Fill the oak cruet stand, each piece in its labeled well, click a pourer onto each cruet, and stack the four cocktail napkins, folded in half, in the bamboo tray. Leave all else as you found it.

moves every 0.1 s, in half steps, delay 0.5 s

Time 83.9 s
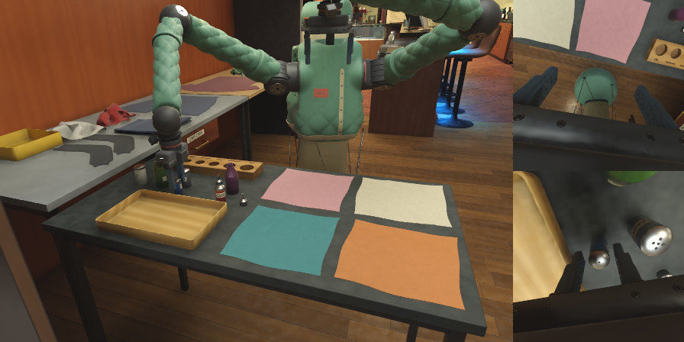C524 R430620502500600500537500593042e424495609 L552531515500600500407500537110e673505540

R502496502500500500494
hold
hold
R502496502498500500494
hold
R502494502500500500494
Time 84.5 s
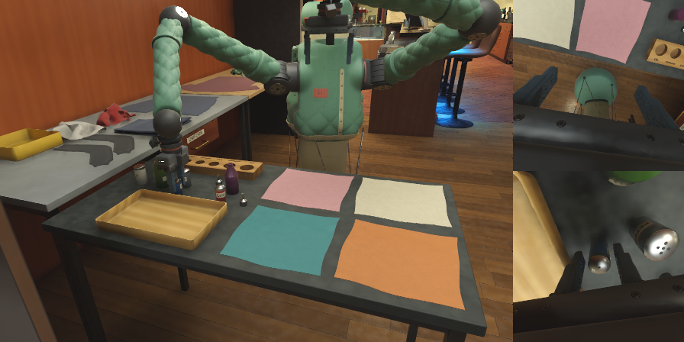C524 R430622502500600500537500593042e424496609 L552531515500600500407500537110e673505540

hold
R502496500500500502494
hold
R502496502500500500494
hold
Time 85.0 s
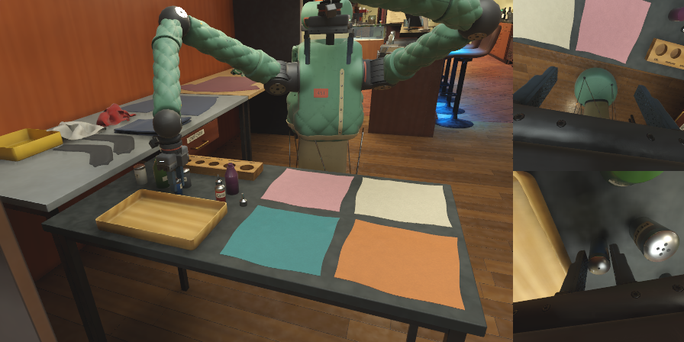C524 R430623502500600500537500593032e424496609 L552531515500600500407500537110e673505540

hold
R502486502
R502474502
R502458502
R502448502
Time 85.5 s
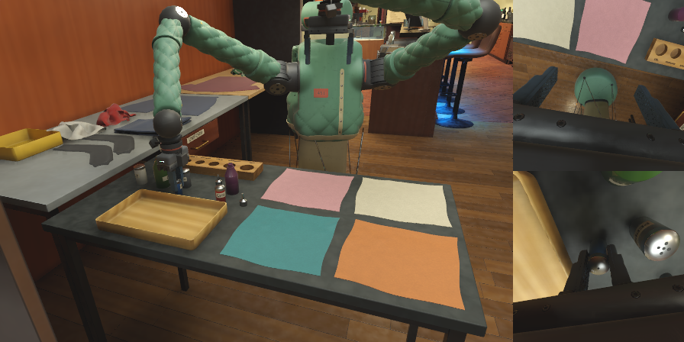C524 R430623502500600500537500593026e424496609 L552531515500600500407500537110e673505540

R502436500
R502430502
R501432508
R499438516
R495454532
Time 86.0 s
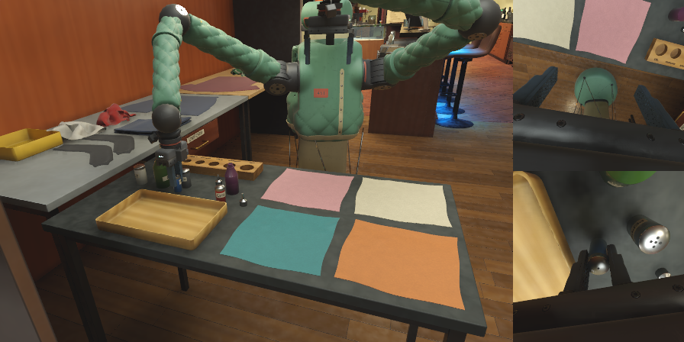C524 R430617502500600500537500593026e424495611 L552531515500600500407500537110e673505540

R491470545
R487484559
R485492567
R485496570e483500542
R485496570
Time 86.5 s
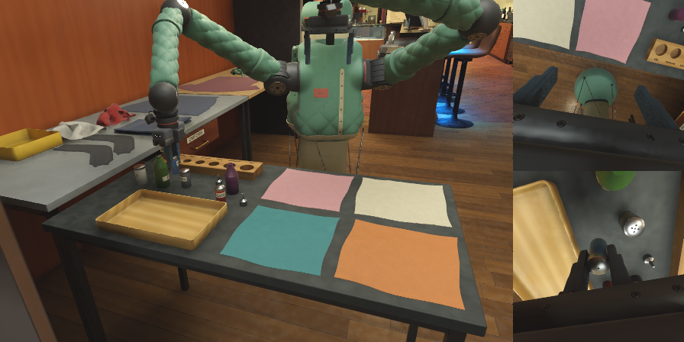C524 R429601504500600500537500593026e424489618 L552531515500600500407500537110e673506540

R485494570
R485494568
R485496570
R485498570
R487496569e489504545
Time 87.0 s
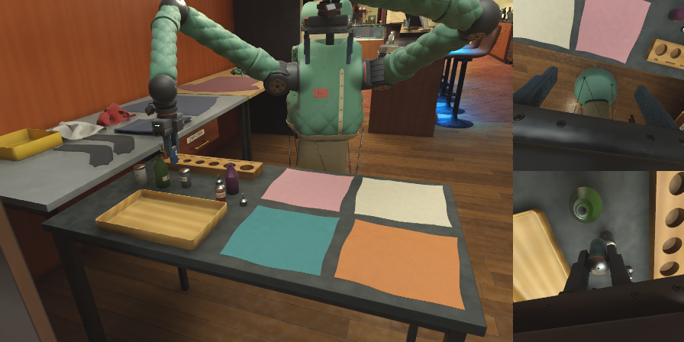C524 R425599520500600500537500593026e420486633 L552531515500600500407500537110e673506540

R485496568e491502545
R485494570e492502547
R485496570e492504547
R485498568e495502546
R486502565e496504540
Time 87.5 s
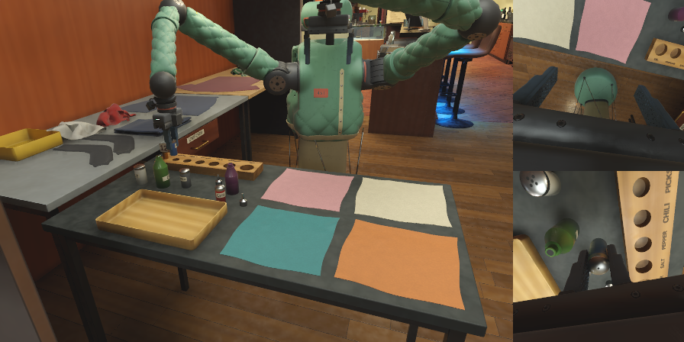C524 R421599537500600499537501593026e415486651 L552531515500600500407500537110e673506540

R490514551e495508521
R494528536e491514503
R497540520e486520484
R499542508e484524473
R502534502e484522473
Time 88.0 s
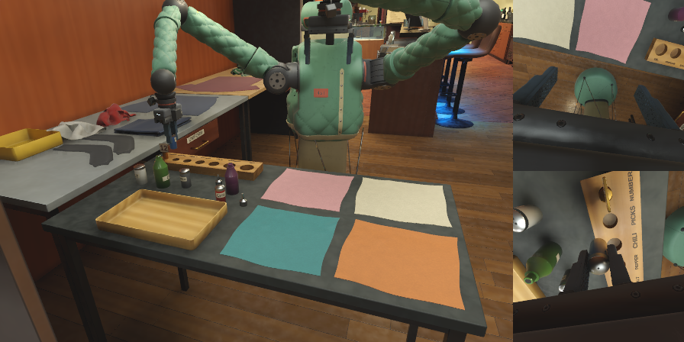C524 R417599555500600499537501593026e414485668 L552531515500600500407500537110e673506540

R504524503e486520475
R504510503e491514482
Re492512485
hold
hold
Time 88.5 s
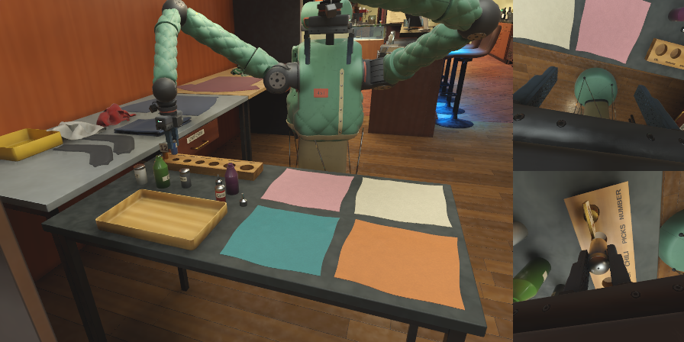C524 R415609563500600500537500593026e413487672 L552531515500600500407500537110e673506540

hold
R500498502
R502500502
R502502502
R502502502
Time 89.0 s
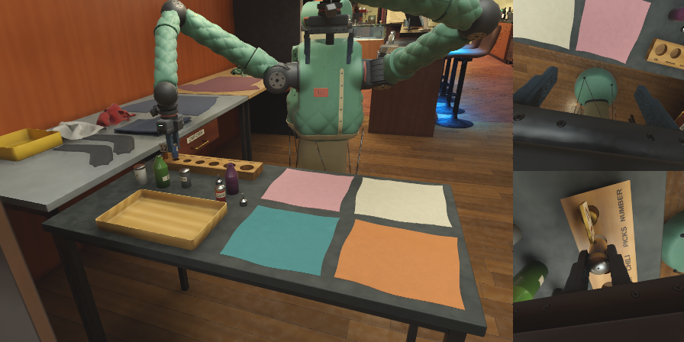C524 R416612563500600500537500593026e412488670 L552531515500600500407500537110e673506540

R502504502
R502504500
R502504500
R502504502
R502504502
R502504502
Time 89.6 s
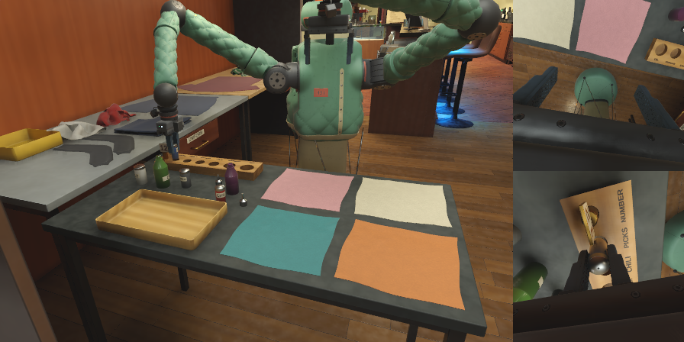C524 R415613563500600500537500593026e411489670 L552531515500600500407500537110e673506540

R502504502
R502504502
R502506502
R502506502
R502504502
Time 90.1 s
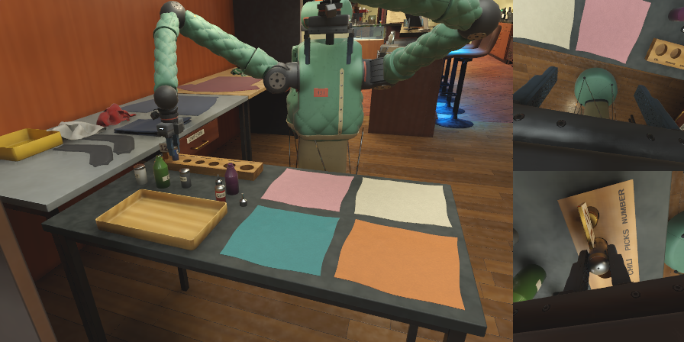C524 R415615563500600500537500593026e411490669 L552531515500600500407500537110e673506540

R502504500
R502504500
R502504502
R502504502500498500500
R502504502
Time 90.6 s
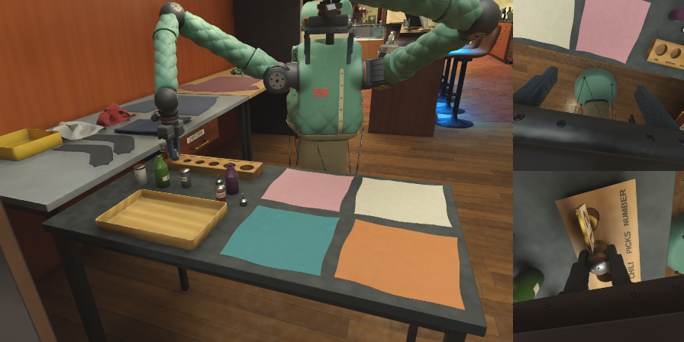C524 R415617563500600500537500593026e410491668 L552531515500600500407500537110e673506540

hold
hold
R502496502
hold
hold
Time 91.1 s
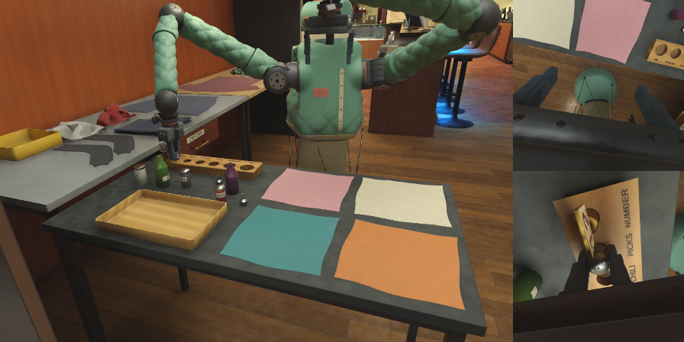C524 R415619563500600500537500593026e409492667 L552531515500600500407500537110e673506540

hold
R502496502500500500520
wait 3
R502494502
R502490502
R502482502
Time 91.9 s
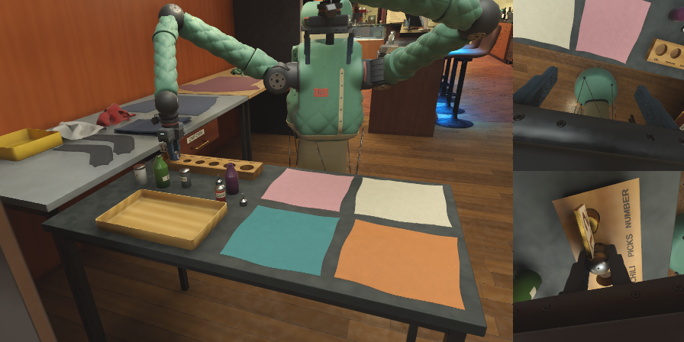C524 R415620563500600500536500593030e409492667 L552531515500600500407500537110e673506540

R502470502
R504460501
R504454501
R502452502
R502454502
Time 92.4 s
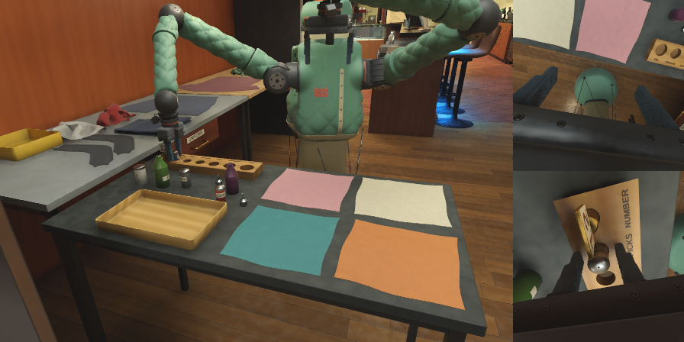C524 R415619563500600500536500593046e409492668 L552531515500600500407500537110e673506540

R502460502
R502470502
R502480500e502498488
R502490500
hold
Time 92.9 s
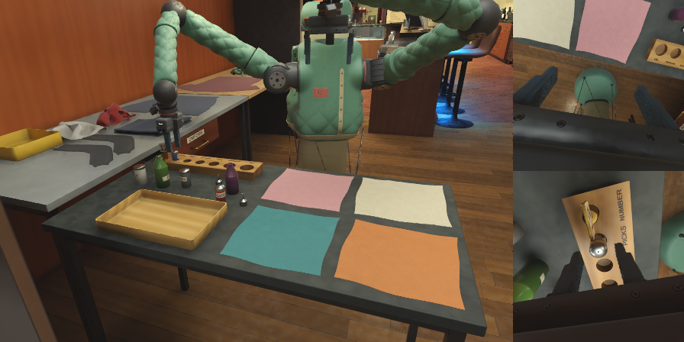C524 R415609563500600500536500593046e411489672 L552531515500600500407500537110e673506540

hold
R507496495
R515496484
R523496469
R531496458
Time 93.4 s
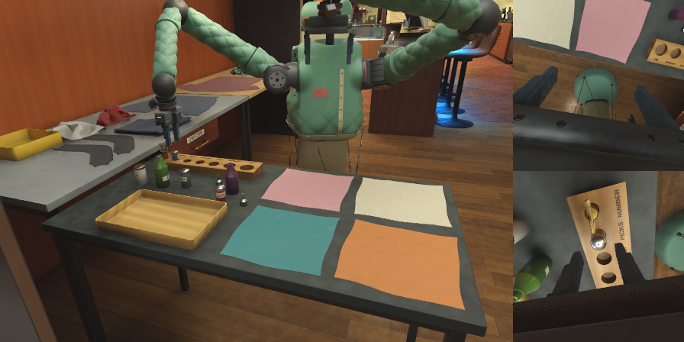C524 R415604563500600500536500593046e413486674 L552531515500600500407500537110e673506540

R539496447
R544496440
R546496439e507502416
R546494439
R547494437
R546496439
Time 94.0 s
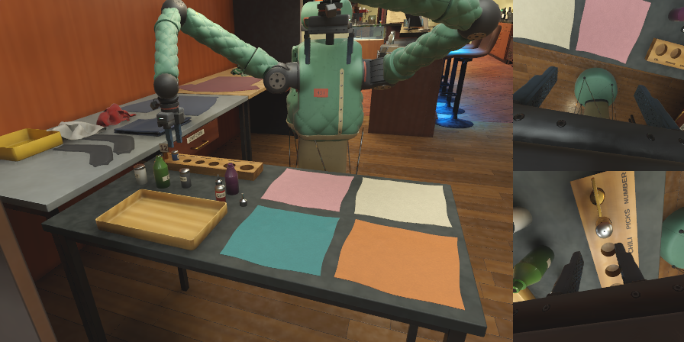C524 R419604556500600500536500593046e413487667 L552531515500600500407500537110e673506540

R546496439
R547494437
R547494437
R546496439
R547496437
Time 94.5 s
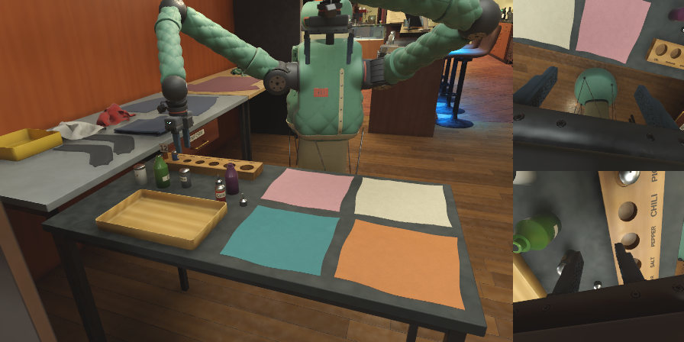C524 R429603541500600501536500593046e415486649 L552531515500600500407500537110e673506540

R546496439e522518423
R544494438e512532427
R544496438e503544430
R544496438498502500500e505544430
R547496437e518536426
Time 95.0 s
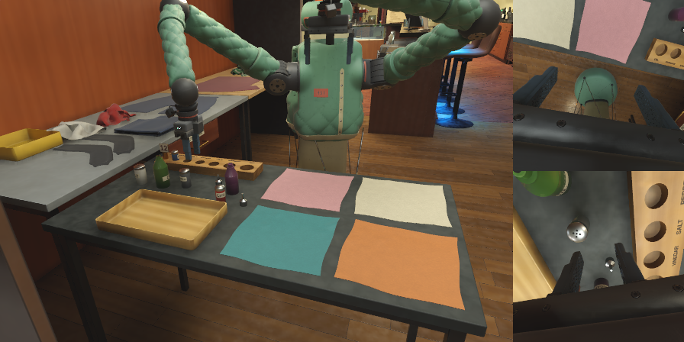C524 R442603522500600501536500593046e422484631 L552531515500600500407500537110e673506540

R547494437e518540426
R549494437e520540426
R544500440e530530426
R539506447e538522427
R526528464
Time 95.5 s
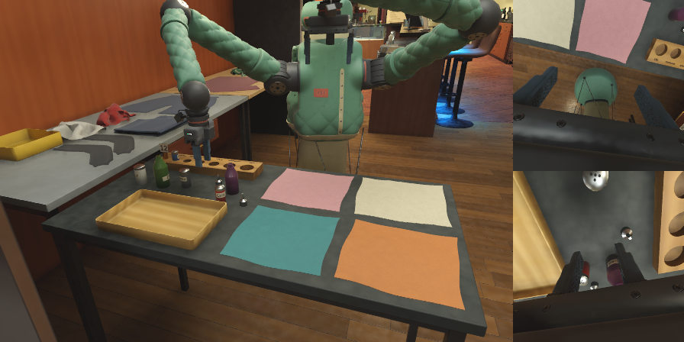C524 R454603505500600500537500593046e425490615 L552531515500600500407500537110e673505540

R515548482
R505556495
R502554500
R502538502
R504526503
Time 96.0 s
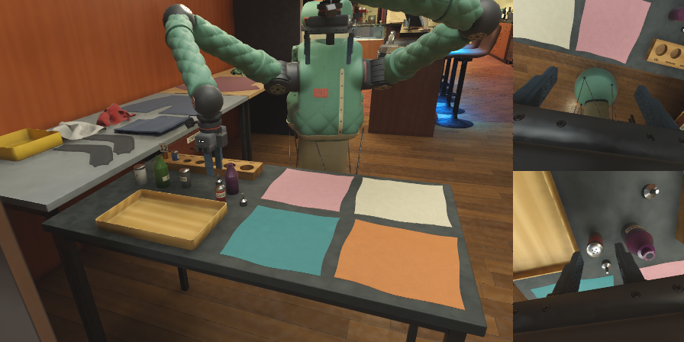C524 R464604490500600500537500593046e431496600 L552531515500600500407500537110e673505540

R504516503
R502512502
R500510502
R500506502
hold
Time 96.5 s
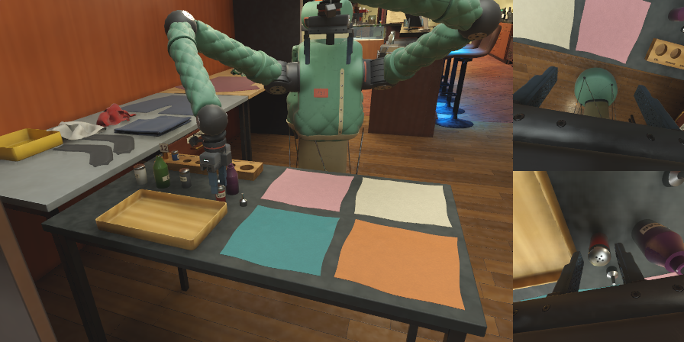C524 R466618486500600500537500593046e432501593 L552531515500600500407500537110e673505540

hold
hold
R504496503500500500494
hold
hold
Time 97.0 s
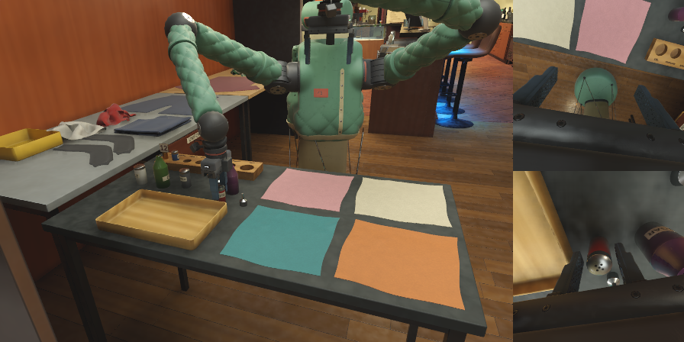C524 R466622486500600500537500593046e433502591 L552531515500600500407500537110e673505540

R500496500500500502494
hold
R502496502500500500494
hold
R502496502500500500494
hold
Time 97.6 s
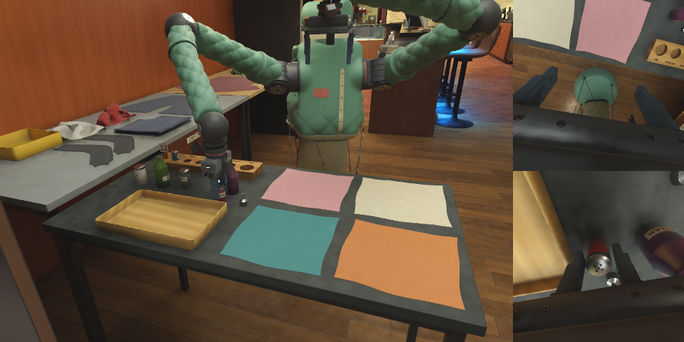C524 R467622486500600500537500593034e433502591 L552531515500600500407500537110e673505540

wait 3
R502486502
R502474502
R502458502
R502446502
R502434502
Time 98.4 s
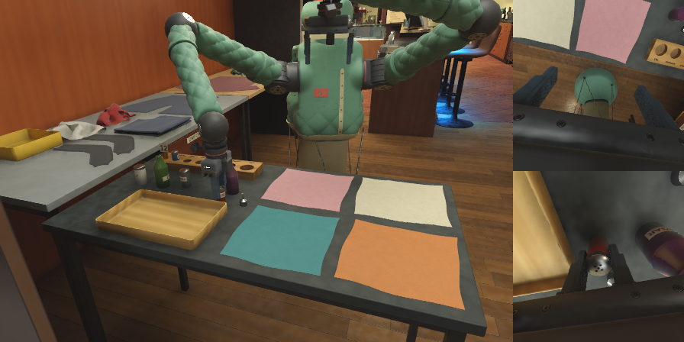C524 R466622486500600500537500593030e433502591 L552531515500600500407500537110e673505540

R501430506
R493438517
R485452530
R476470547
R470486560e465508539
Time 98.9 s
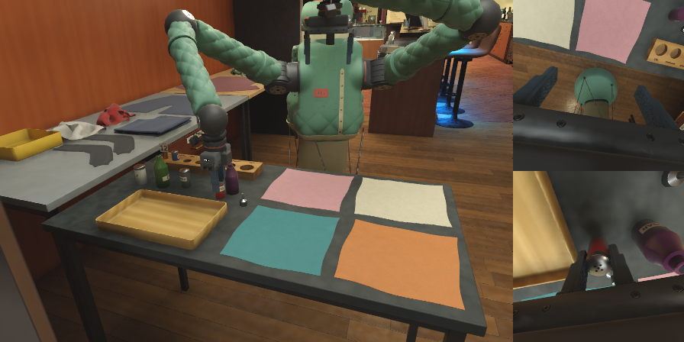C524 R466615486500600500537500593030e433499594 L552531515500600500407500537110e673505540

R465494565
R465496565
R467496568
R467496568
R465496567
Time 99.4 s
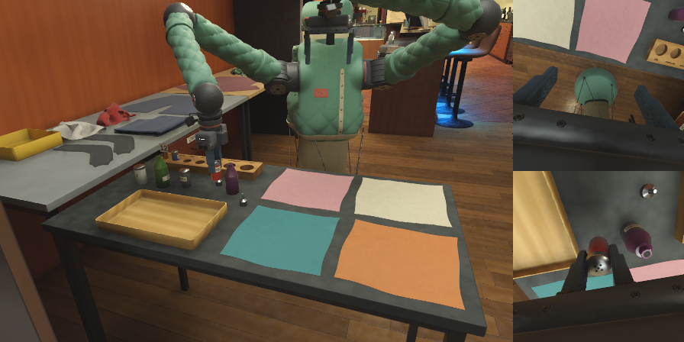C524 R463602491500600500537500593030e429494603 L552531515500600500407500537110e673505540

R465496567
R465496567
R465496567
R465496565
R465496567
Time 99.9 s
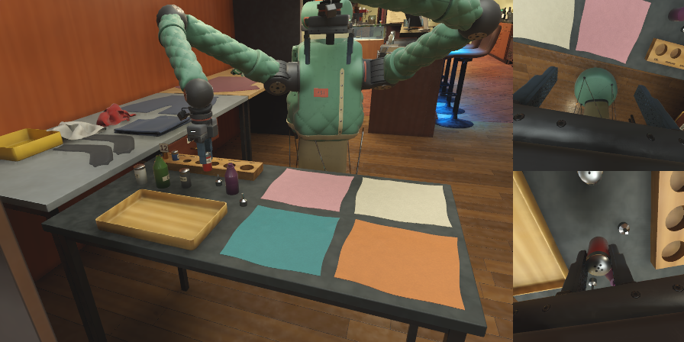C524 R455602507500600500537500593030e419495620 L552531515500600500407500537110e673505540

R467496568
R465494567
R465494567
R465496569
R465496567
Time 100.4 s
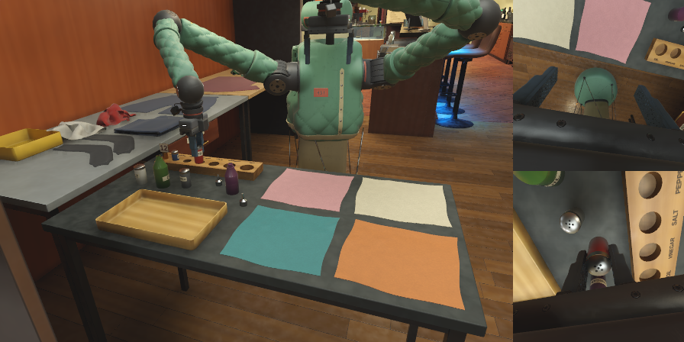C524 R445602526500600499537500593030e409499639 L552531515500600500407500537110e673505540

R465496565e486524561
R468502562e496508550
R473510554e498504540
R484524534
R493536517
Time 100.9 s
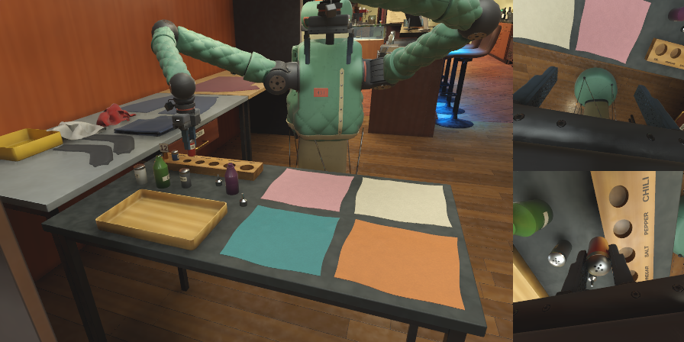C524 R436602542500600499537500593030e401509660 L552531515500600500407500537110e673506540

R499536508
R499526504
R502510502
hold
hold
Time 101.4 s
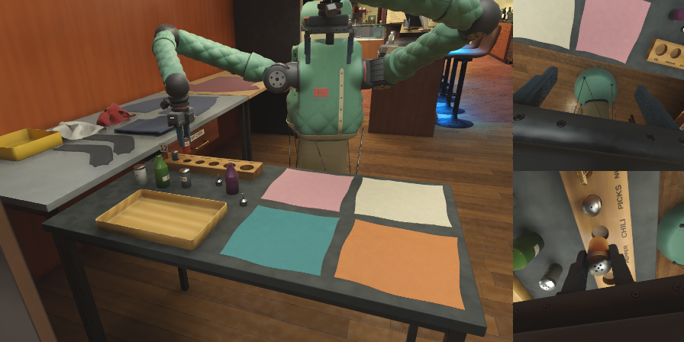C524 R428605557500600499537500593030e399512675 L553531515500600500407500537110e673506540

hold
hold
R502498502
R502500502
R502502502
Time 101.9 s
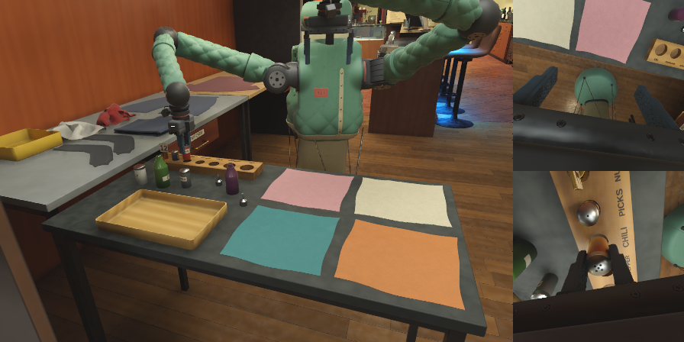C524 R427611558500600500537500593030e398514674 L552531515500600500407500537110e673506540

R502502502
R502504502
R502504502
R502504502
R502506502
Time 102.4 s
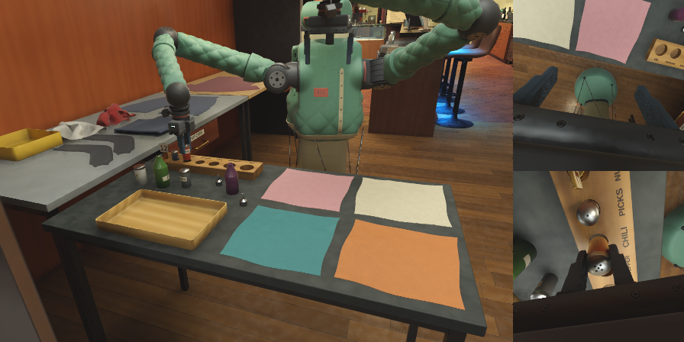C524 R428612558500600500537500593030e398515674 L552531515500600500407500537110e673506540

R502506502
R502504502
R502504502
R504506503
R502506502
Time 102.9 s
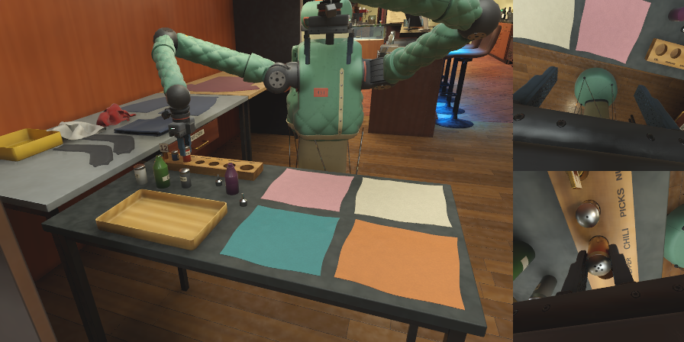C524 R428614558500600500537500593030e398516674 L552531515500600500407500537110e673506540

R502504502
R502504502
R502504502
R502504502
R502504502
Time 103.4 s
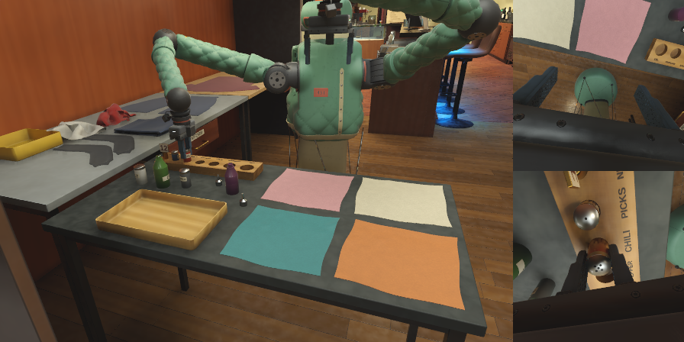C524 R428616558500600500537500593030e397517673 L552531515500600500407500537110e673506540

R502502502
hold
hold
R501500504500498500520
hold
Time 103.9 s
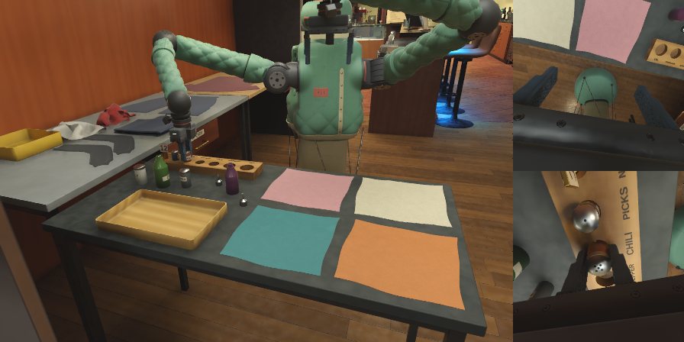C524 R428619558500600500537500593030e397518673 L552531515500600500407500537110e673506540

hold
hold
R502496502
hold
R502490502
R502482502
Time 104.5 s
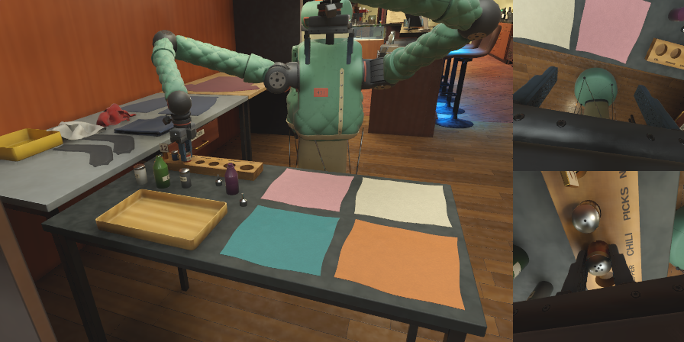C524 R428619558500600500536500593040e397518672 L552531515500600500407500537110e673506540

R502470502
R502460502
R502456502
R502454502
R502458502
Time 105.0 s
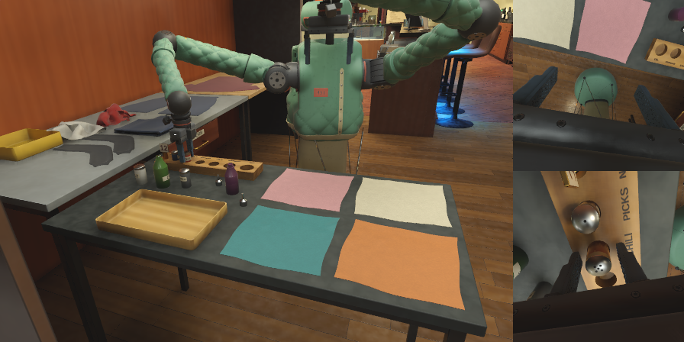C524 R428619558500600500536500593050e397518672 L552531515500600500407500537110e673506540

R502466502e505488493
R502478502e501496492
R502488502e498504489
hold
hold
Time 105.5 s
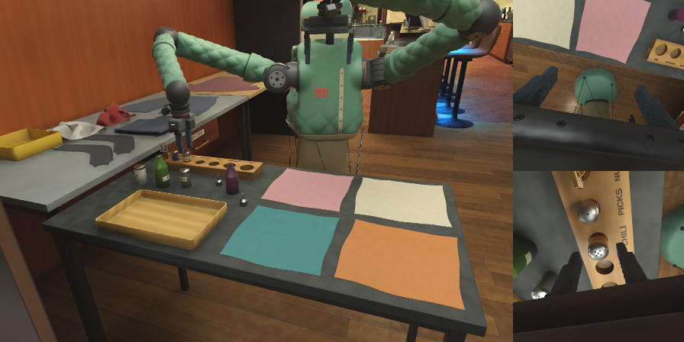C524 R428610558500600500536500593050e398514675 L552531515500600500407500537110e673506540

hold
R503496492
R505496481
R507498469
R509496457
R509496445
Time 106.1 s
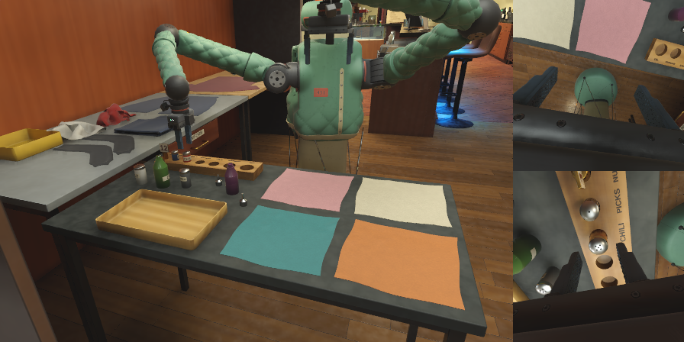C524 R428606558500600500536500593050e399512676 L552531515500600500407500537110e673506540

R510496437500502500500
R513496433
R513496431
R513496431
R513496433
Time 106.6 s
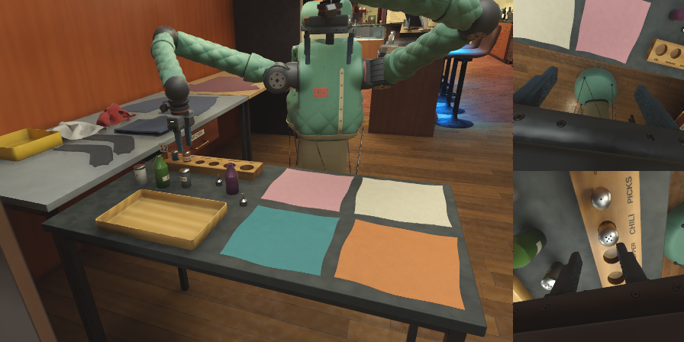C524 R429606551500600500536500593050e398514669 L552531515500600500407500537110e673506540

R512496435
R510502439
R507518457
R506536473
R504544488
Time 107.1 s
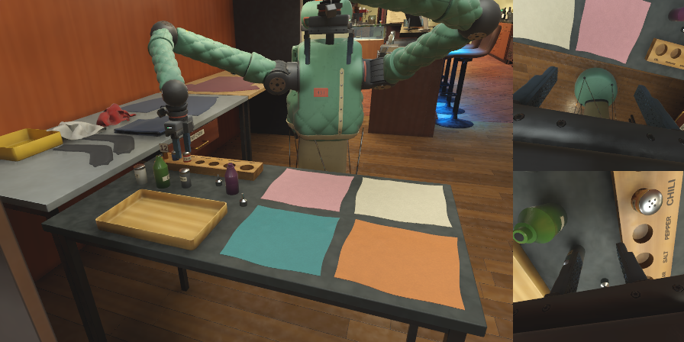C524 R431606533500600501537499593050e403508649 L552531515500600500407500537110e673506540

R502544498
R499536504
R501524504
R502516502
R502512502
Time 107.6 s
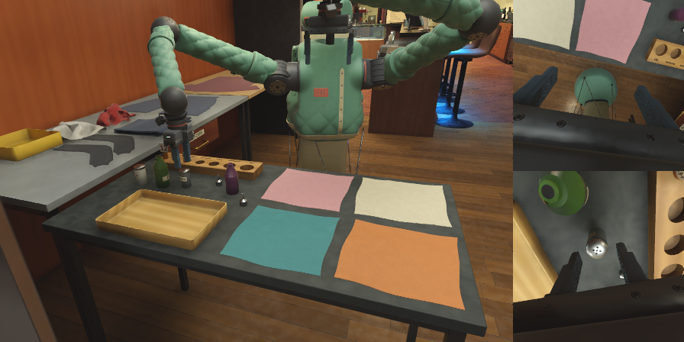C524 R433610519500600501537499593050e408505634 L552531515500600500407500537110e673505540

R502508502
R502504502
R502500502
hold
hold
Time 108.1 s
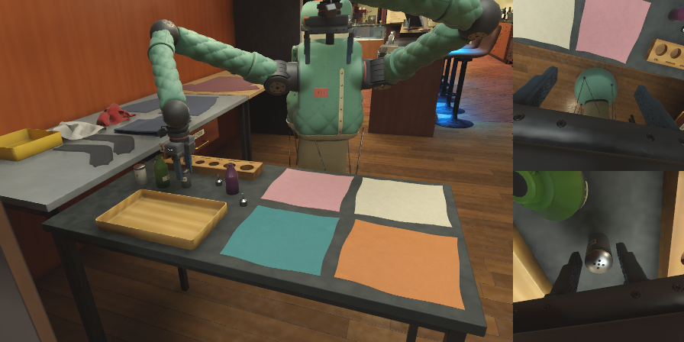C524 R433620519500600500537500593050e408507630 L552531515500600500407500537110e673505540

R502496502500500500494
hold
R502496502500500500494
hold
R502496500500500500494
